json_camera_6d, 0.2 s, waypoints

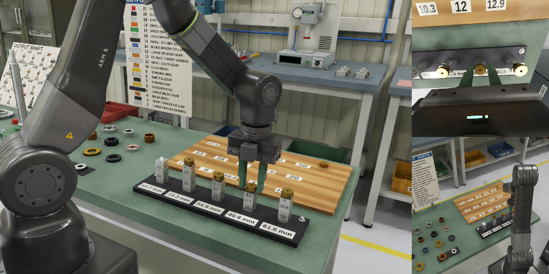R 105 110 815, -2 93 37, 88 19 -43, 32. Base. Camera 468, 2 -93 -37
{"arm": {"position": [0.105, 0.110, 0.815], "rotation": [0.471, -0.315, 0.824, 0.882, 0.191, -0.430], "gripper": 0.032}, "base": [0.000, 0.000, 0.000]}

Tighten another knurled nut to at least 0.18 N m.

{"arm": {"position": [0.105, 0.109, 0.816], "rotation": [0.032, -0.366, 0.930, 0.999, 0.034, -0.021], "gripper": 0.032}, "base": [0.000, 0.000, 0.000]}
